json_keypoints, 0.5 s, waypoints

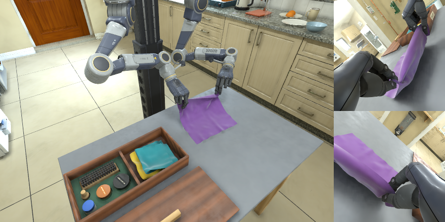R 383 -83 82, 14 1 -99, 99 8 14, 0, tips 15 40 126, 24 48 125, 9 51 127, -10 43 56, -22 42 51. L 399 137 84, 30 -41 -86, -49 70 -51, 0, tips 16 -44 125, 25 -53 127, 5 -45 124, -10 -43 56, -22 -42 51. Base. Camera 954 -519 654, -65 39 -65, 53 85 -3
{"right": {"points": [365.8, -84.9, 200.4, 372.9, -84.2, 80.2, 392.6, -82.5, 83.0], "thumb": [15.2, 40.2, 125.7], "index": [24.3, 48.4, 125.1], "middle": [8.6, 50.6, 126.7], "ring": [-10.0, 43.4, 55.9], "little": [-21.9, 41.7, 51.1]}, "left": {"points": [363.3, 186.6, 187.2, 394.3, 143.8, 78.9, 404.1, 129.8, 89.2], "thumb": [16.1, -44.1, 124.9], "index": [24.8, -53.2, 126.5], "middle": [5.4, -45.3, 124.4], "ring": [-10.1, -43.1, 55.9], "little": [-21.7, -41.5, 51.0]}, "base": [0.0, 0.0, 0.000]}

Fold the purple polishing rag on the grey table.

{"right": {"points": [362.2, -84.5, 199.4, 369.0, -83.9, 79.2, 388.7, -82.2, 82.0], "thumb": [16.2, 59.3, 118.2], "index": [21.3, 40.0, 121.3], "middle": [5.7, 40.2, 121.0], "ring": [-9.8, 43.7, 55.4], "little": [-21.2, 40.8, 51.9]}, "left": {"points": [359.4, 186.0, 186.3, 389.4, 143.7, 77.6, 399.3, 129.5, 87.7], "thumb": [16.5, -58.8, 119.3], "index": [22.0, -43.8, 123.1], "middle": [5.2, -41.0, 122.1], "ring": [-10.2, -43.3, 55.7], "little": [-21.3, -41.3, 51.4]}, "base": [0.0, 0.2, 0.000]}
